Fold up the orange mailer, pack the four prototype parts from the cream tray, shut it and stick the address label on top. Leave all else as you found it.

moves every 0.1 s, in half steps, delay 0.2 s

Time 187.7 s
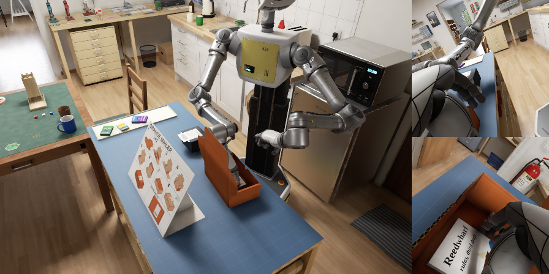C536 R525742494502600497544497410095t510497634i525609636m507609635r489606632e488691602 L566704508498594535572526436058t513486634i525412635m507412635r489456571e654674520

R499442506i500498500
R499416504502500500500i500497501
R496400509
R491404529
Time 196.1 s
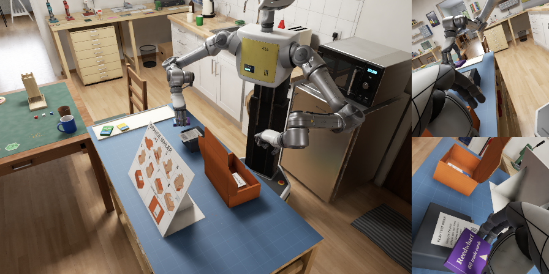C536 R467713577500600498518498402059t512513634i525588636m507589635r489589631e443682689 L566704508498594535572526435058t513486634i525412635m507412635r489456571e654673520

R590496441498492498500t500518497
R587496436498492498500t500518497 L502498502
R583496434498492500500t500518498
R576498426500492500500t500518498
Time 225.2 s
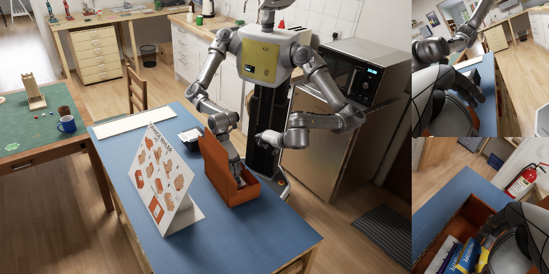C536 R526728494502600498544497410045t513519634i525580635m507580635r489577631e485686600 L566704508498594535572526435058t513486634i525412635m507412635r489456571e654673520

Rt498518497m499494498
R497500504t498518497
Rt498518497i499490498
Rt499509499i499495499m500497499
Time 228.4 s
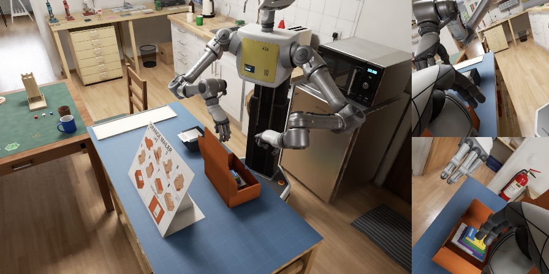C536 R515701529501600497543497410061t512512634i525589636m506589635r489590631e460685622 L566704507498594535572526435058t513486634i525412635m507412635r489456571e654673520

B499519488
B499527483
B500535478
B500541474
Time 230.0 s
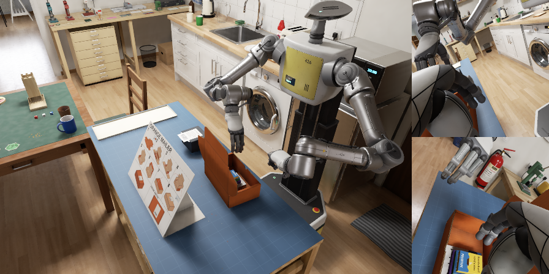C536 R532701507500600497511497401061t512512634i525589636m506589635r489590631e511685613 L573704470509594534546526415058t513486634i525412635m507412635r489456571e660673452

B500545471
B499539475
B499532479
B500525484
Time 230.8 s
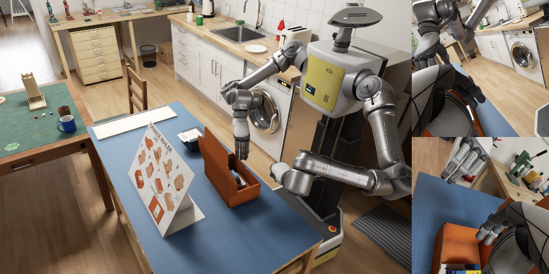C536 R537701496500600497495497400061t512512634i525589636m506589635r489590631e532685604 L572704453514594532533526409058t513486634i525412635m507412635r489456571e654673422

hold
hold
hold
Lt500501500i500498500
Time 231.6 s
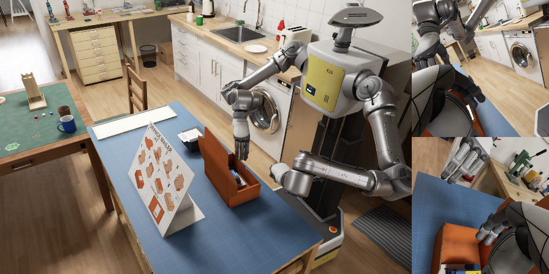C536 R537701496500600497495497400061t512512634i525589636m506589635r489590631e533685604 L571704453515594532532526409062t512488634i525409636m507411635r489457572e654673421

Lr500441530
Lr501463506
Lm500498500r501482498
Lr501489499
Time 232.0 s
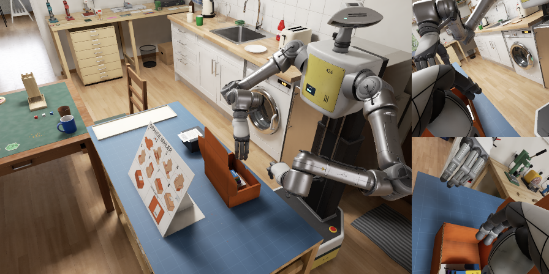C536 R537701496500600497495497400061t512512634i525589636m506589635r489590631e533685604 L571704453515594532532526409103t509509633i525389635m506389635r487406633e654673421

R488490522500492502500t500502500m500499500r500499500 L491486503497504504500t501494501i500502500m500504500r500503499
R466474555497478506500t500507500i500497500m500498500 L476466498494512511500t501490501i500506500m500508500r500511500
R447462580497468508500t500502500i500500499m500499500 L462454495491516515500t502488501i500508500m500511500
R442458587497464508500t500499500i500499500 L458450494491518515500t502489500i501507499m500511500r500509500
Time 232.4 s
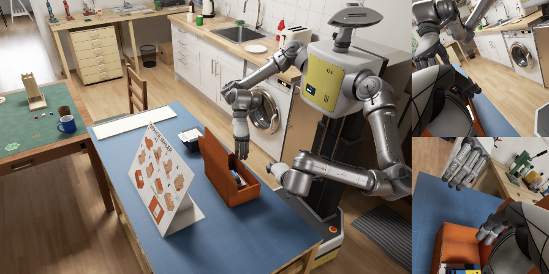C536 R536701498499600497498497400061t512512634i525589636m506589635r489590631e532684606 L571703453514594531531526408103t509509633i524389635m506388635r489390632e653673421

R442458585497464508500i500501500 L460450495491518517500t502490500i501507499m500511500r500509500
R444458583497464506500 L461452493491518517500t502490500i500509500m500511500r500510500
R447458580497464506500 L461456493491518517500t501496500i500510500m500505500r500505500
R443458579497462508500 L458460496491518519500t501497500i500506500m500505500r500503500e444470506
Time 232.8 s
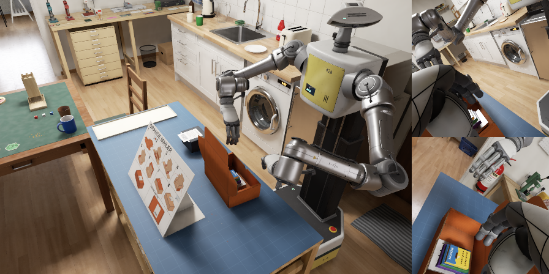C536 R524693515494600493523495403058t513514634i525588636m506588635r489589631e527675623 L561693451506597524516523404076t511494634i525400635m506403635r489404631e643668421

R444462565496458509500 L456464498489520518500t500498500i500505500m500503500e451456503
R448468541496456509500e489470494 L454468498489520518500t500497500i500501500m500502500e448456505
R455476514496454509500 L453474500491520519500t500491500i500505500m500503500r500501500
R461482489498454510500 L455482502491520519500t500499500i500501500m500501500e450478515
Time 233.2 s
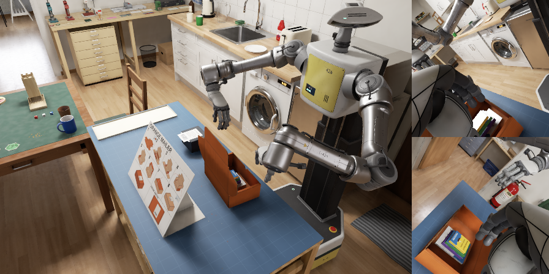C536 R511684530490599488551494414059t512513634i525589636m506588635r489589631e524665635 L551685449496598517499517401062t512488634i525409635m506410635r489410631e632661422

R467486472498454510500 L455486504489518518500t500502500e455470512
R470490462496454511500 L455488504489518518500i500499500e455470514
R473492460496454511500 L456488506490520521500e456482518
R473492460496454511500 L456490508490520521500e453488522
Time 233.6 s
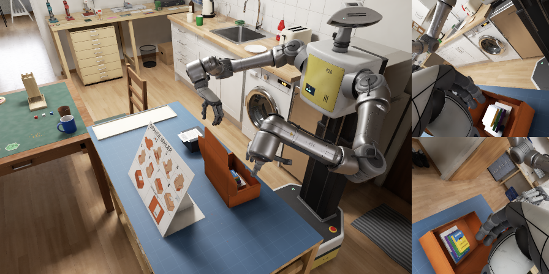C536 R502680529489598481578497437059t512513634i525589636m506588635r489589631e521660625 L540681449485598511482508402056t513485634i525412635m506412635r489411631e622654424

R479492468496466509500 L464494506491514515500e462490520
R493494484499484506500 L485496503495506507500
hold
hold
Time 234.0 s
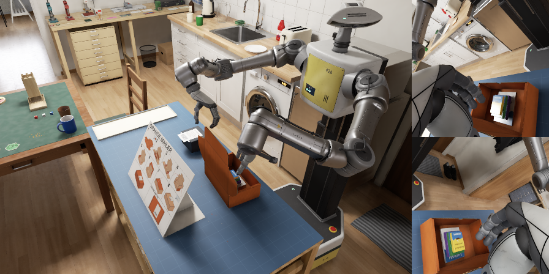C536 R495679520489596474594501466059t512513634i525589636m506588635r489589631e519654609 L529679449474596508468499405059t512487634i525412635m506412635r489411631e615651428

L503498505500500500500
hold
R500500502
R497502504 L501498504
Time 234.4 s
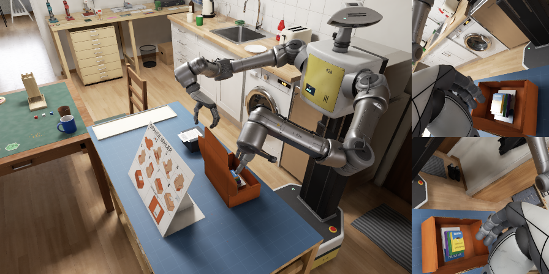C536 R496679520488596474594503467059t512513634i525589636m506588635r489589631e519653609 L529679449472596507467497406059t512487634i525412635m506412635r489411631e615651428

hold
hold
L502498502
hold
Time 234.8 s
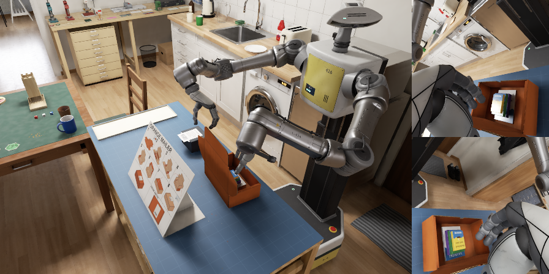C536 R495679520488596474594502467059t512513634i525589636m506588635r489589631e519654609 L529679450473596507467498406059t512487634i525412635m506412635r489411631e614651428

R500502500 L500502502
R493522493503500494500 L489522502503500494500
R488544486506500491500 L479546502504500491500
R491562484503500492500 L481562507503500494500
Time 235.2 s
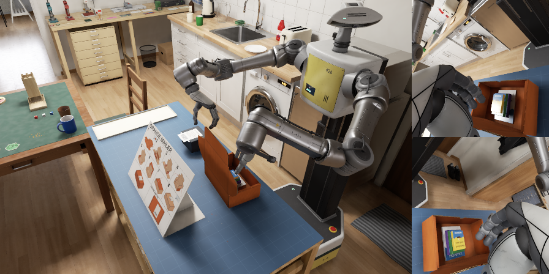C536 R495680520488596474594502467059t512513634i525589636m506588635r489589631e519654608 L529679450473596507467498406059t512487634i525412635m506412635r489411631e614651428

R500568488 L488566512
R508570489 L494568513
R510564492500502502500t500502500i500499500m500498500r500498500 L498562514498498500500t500498500i500502500m500502500r500502500
R510536500500510502500t501505500i500495500m500495500r500495500 L506538511498492500500t501495500i500505500m500505500r500505500
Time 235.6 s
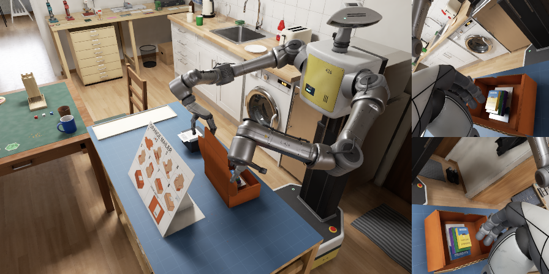C536 R493692516494597476594498467059t512513634i525589636m506588635r489589631e521658602 L525692451477597510467502406059t512487634i525412635m506412635r489411631e609656433

R513510508500518502500t501508500i500492500m500491500r500492500 L513510506500484502500t501491500i500508500m500509500r500508500
R512496510500522502500t502510500i500490500m500490500r500490500 L515496505500478502500t502490500i500510500m500510500r500510500
R513496508500524500500t502510500i500489500m500495500r500495500 L515494509500474500500t500496500i500502500m500501500r500506500
R513498506500526500500t501503500i500494500m500495500 L513498508500474500500t501484497i499508499m500503499r500505500
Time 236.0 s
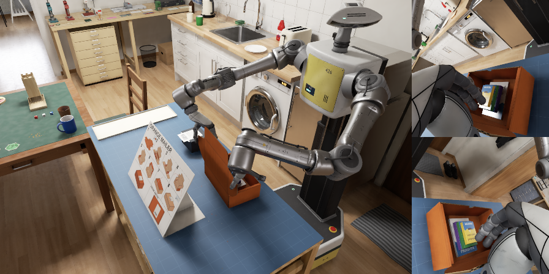C536 R494702515491597477592499460050t513518634i525584636m506583636r489584632e523664605 L525701452477597508473501404049t513482634i525417635m506417635r489416632e612662433

R513498504500526500500t500497500i500494500m500495500r500501500 L508498510500474500500t502471491i499515496m500506497e527506487
R514498502498526500500i500496500m500495500e502510525 L508498512500474500500t504462486i498521494m500511497r500507498
R516498501498526500500i500495500m500494500 L512498514500474500500t502471488
R516498503500526500500t501509499i500496499m500498499r500499500 L512496514500474502500t501477490i499512496m500511498
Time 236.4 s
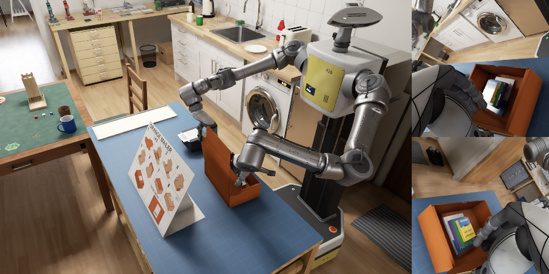C536 R497701517487597480583500444035t514523634i525574636m506575636r489580632e523668612 L527701453476597502493501400026t516468632i524428634m506423634r489421632e620664429

R518498501500526500500t502526494i499489496m500495497r500496499 L509494516500474502500t500483492i499512496m500509498
R519498497500526500500t504539487i498482493m500492496r500494499 L507496516500474500500t501482492i499513496m500509498
R517498495500526500500t504539485i498482493m500491497r499494499 L507498519502474500500t501479490i499514495m500509498r500503500
R518498493500526502500t503529487i499487495m500491498r499494499 L506498521502476500500t501481492i499513496m500507499r500502500
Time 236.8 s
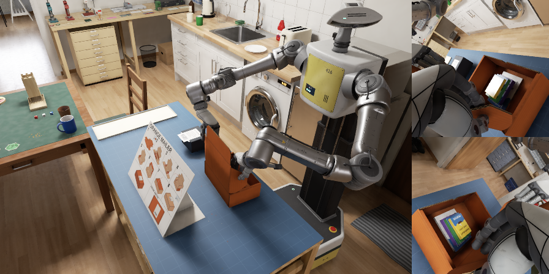C536 R500701516483597483570499428026t515526634i524566634m506570634r489580631e524671618 L529701456476597497512500401000t519452628i523439631m506432633r489426630e626667426

R520496491500526502500t501522490i499487495m499491498r499495499 L504498521500476500500t501478488i499516494m500507498r500503500
R518496489500526500500t501523489i498485494m499491497r500496499 L502498523498474502500t502477488r500503500
R516496489500526500500t502525488i497483493m499491497r500497500 L500498522498474502500t502474486i497518492m499509497
R515498486500524502500t502527486i497483492m500491497 L498498524500474500500t502474486i496518492r500503500
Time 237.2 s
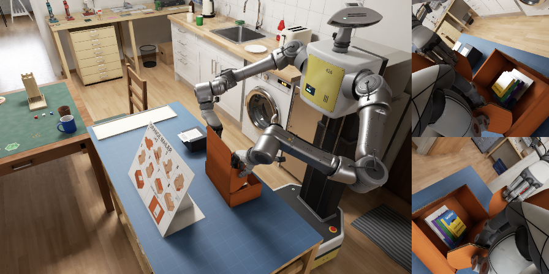C536 R503701515480597487554500416000t518544630i524557632m506563633r489574630e526674620 L530701459477597493531501405000t519452629i524439633m507436634r489430630e631669426

R515498486500522502500t502528486i498482492m500493498r500497500 L498498522500476500500t503473486i498519492
R510498492498514500500t502529485i500480491r500497500 L499498514500486500500t502474486i501521491m500507498r500503500
R507496497498506500500t503529485m500494498 Lt503473485i498522490
Rt503531484i496479490m500494498r499498500 Lt503472484r500502500
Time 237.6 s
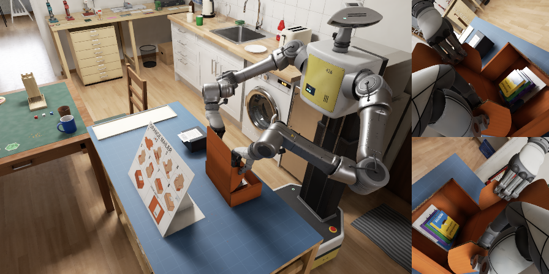C536 R506701512477597491537501407000t518544631i521557633m506559633r489570630e527677619 L530701463479597488549500413000t519452630i523439634m506438634r489434630e632671426

R502498500t503531484 Lt503471484i499523490
Rt503531484 Lt503470484r500501500
Rt503532483 Lt503470483
Rt503532483 Lt503470483
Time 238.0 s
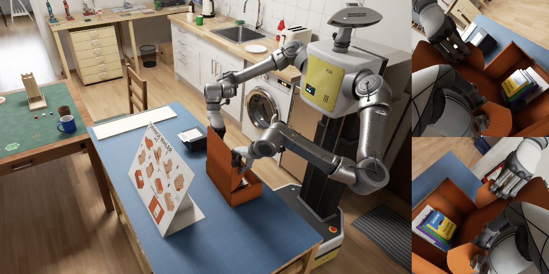C536 R506701512477597491535500406000t518543631i525555634m506557633r489568630e528677619 L530701464479597488551501414000t518453630i526440634m506439634r489435630e633672426

R515506505496500509500t503532483 L512506512495498507500t503470482m500506497
R535514508493502519500t503532483 L530514526489494518500t503470482i496522488
R545520512488504524500t503532483i496480489 L539520531486494524500t504469482
R542524514487502526500t504533482m500496498r500501501 L537524531487498526500t504469482r500499501
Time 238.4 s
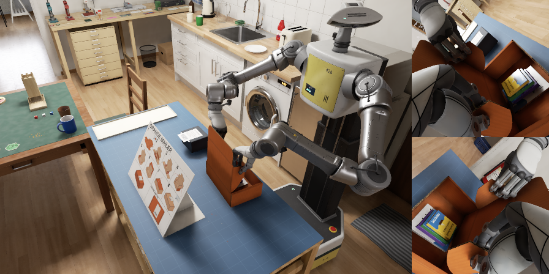C536 R508702512473596489534500406000t517542631i525555634m506557633r489567630e528678620 L531701465475596485553501415000t518453631i525440635m506440634r489437630e634673426

R538528513487500526500t504533482i496479488 L534528526487500528500t504469482i498523488m500505498
R532532512487500526500t504533482 L531530522487500526500t504469482
R528534511489500526500t504533483 L527534519485502526500t504469481m500504498r499499501
R526536511489500526500t504533482m500497499 L523536518485502526500t504469481
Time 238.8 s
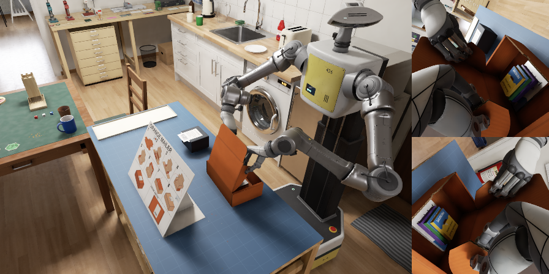C536 R516705515454586480533496406000t517542632i523555634m506556633r490564630e535689628 L538705469456586475555504416000t518453631i523440634m506441634r489438630e648682427

R525538511491496525500t504533482 L524538514486504522500t504469481
R520538512496492524500t504533482i496478488 L521538510482508519500t504468481m500503499
R514538513500488524500t504533482r499502502 L519536507481514515500t504468482
R512536514502484523500t504533482m500498499 L518534503482516511500t504468482i497524488
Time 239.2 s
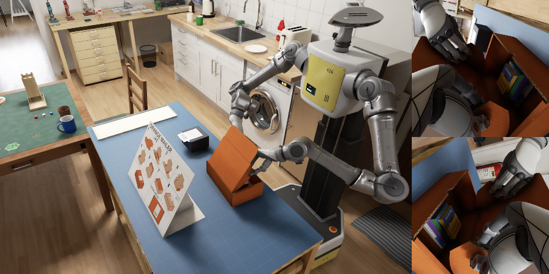C536 R520711517438573471537495407000t517542632i524555634m506556633r490565630e546700635 L543711472439573468552506415000t518453631i523440634m506441634r489438630e661693432

R506526511503488515500t504533482i496478487r499500501 L510524500487512506500t504468482
R501514504503494505500t504533482r499497499 L504512501t504469482
Rt504533482 L500506502498502498500t504469481r500501500
Rt504533482 Lt504469481
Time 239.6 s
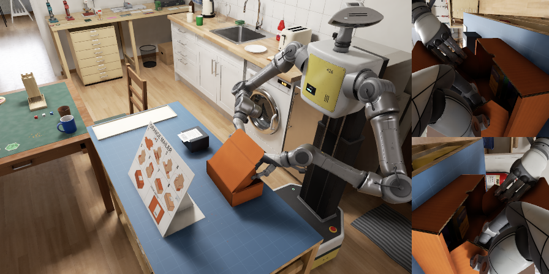C536 R522716519430563465545500411000t517543631i524555634m506556633r489567632e551703642 L546715472430563466543500410000t518453631i525439635m506441634r489437631e669695434

Rt504533482i497477487r500499500 Lt503471485i496522489m500503499
Rt504533482 Lt501486494i498510496m500501500r499500500
Rt504533482 Lt500501500i499500500m500499500r500499500
Rt504533482 Li499499500
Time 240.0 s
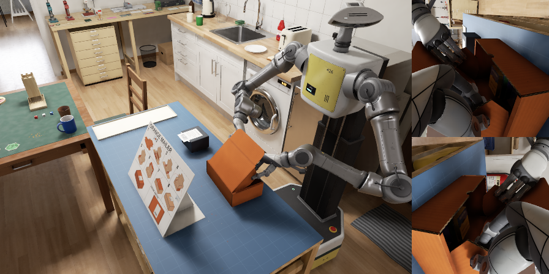C536 R522716519431563465546501411000t517543631i523556634m506556633r489565631e551703642 L546715472430563466543500410000t518453631i526440635m506441634r489437631e669695434

Rt504533482 Li500499500m500499500r500498500
Rt504533482i497476486 Lt500499499i500499500m500499500r500498500
Rt504533482 Lt500500499i500498500m500498500r500497500
Rt504533482 Lt499505500i500494500m500494500r500494500
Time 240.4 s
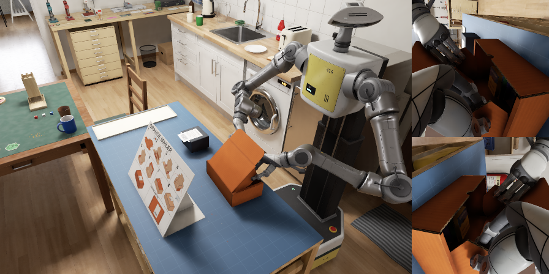C536 R522716519431563465546501411000t518543631i523556634m506556633r489565631e551703642 L545716472430563467543499410001t518456632i525438635m506440634r489436631e669695434

Rt504533482m500498500 Lt498510502m500493501r500495500
Rt504533482 Lt498512502m500494501r500497500
Rt504533482 Lt498510502i500498500
Rt504533483 L521496508510502488500t499504501
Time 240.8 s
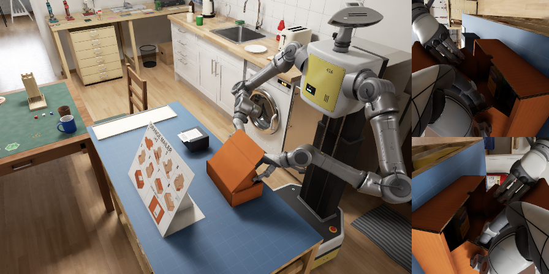C536 R522716519431563465545501411000t518543631i523556634m507557634r489565631e550702642 L545716472430564467543499410015t516464633i525432635m506433634r489430631e669695433

Rt504533483 L549492521524502470500t500499501i500499501
Rt504532482 L563488522530502457500
Rt504532482 L567486514533498453500m500499500e498424455
Rt504532482i496475485r500500501 L554480483531486455500e501430464
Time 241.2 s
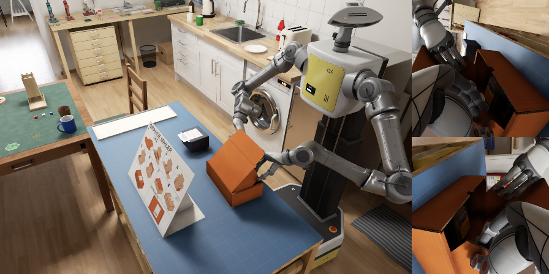C536 R522716519431563465546501411000t518543632i523556634m507557634r489565631e550702642 L552716475440576475542503409022t515469634i525431635m506431635r489430631e669690430

Rt504532482 L536474448525470454500
Rt504532482r500499500 L523470427523462453500
Rt504532482r500497499 L520470422524460458500
Rt504532482 L510474431531462465500t499504500i500496500m500496501r500496500
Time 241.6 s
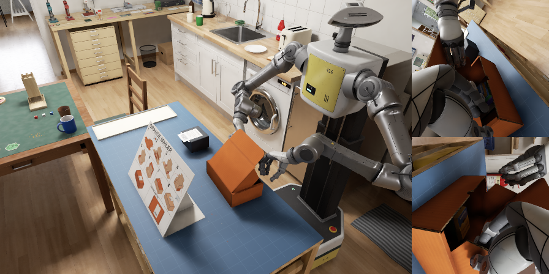C536 R522716519431563465546500411000t518543631i524556634m507557634r489565632e550702642 L564712469472595487557505418021t515468634i525431636m506430635r489430631e670674421

Rt504532482r500499500 L498476443541466473500t499507500i500493500m500493501r500493500
Rt504532482m499497498 L488480455548468482500t498510499i500490499m500490500r500490500
Rt504532482 L480484464552470491500t498510500i500490500m500490500r500490500
Rt504532482m500497498 L477488471556472496500t499507500i500493500
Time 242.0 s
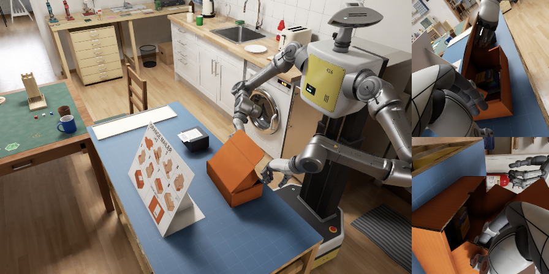C536 R522716519431563465546500411000t518543631i524556634m507557634r489564632e550703642 L566707456497599510578509438031t515473635i525425636m506425636r489425631e671663417

Rt504532483 L473490479555474500500
Rt504532483 L470494488557478502500
Rt504532483 L466498496558484502500
Rt504532482i495474484 L460504507560498505500
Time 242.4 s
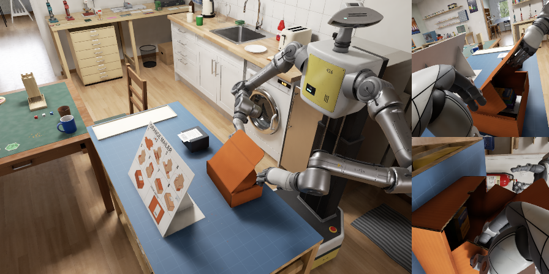C536 R522716519431563465545500411000t518543631i524556634m507557634r489564632e550703642 L560704451494587550589527463048t513481634i525417636m506417636r489416631e672668419

Rt504532482 L453510522557510508500
Rt504532482 L446516539553522512500
Rt504532482 L446518549548530515500
Rt504532483m500497499 L462512540532524512500
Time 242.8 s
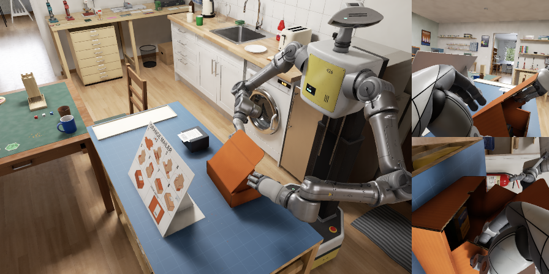C536 R522716519431563465545500411000t518543631i524555634m507557634r489564632e550703642 L550704455492556582587544478048t513482634i525417636m506417636r489416631e662684426

Rt504532483 L484504520513510506500
Rt504532483
Rt504532483m499497499
Rt504532483 L502498500
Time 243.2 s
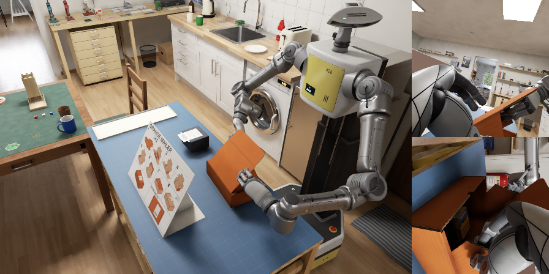C536 R522716519431563465546500411000t518543631i524556634m507557634r489564632e551703642 L544706462501538593580555477048t513482634i525417636m506417636r489416631e644694436

Rt504532483
Rt504532483
Rt504532483 L502496500
Rt504532483
Rt504532483
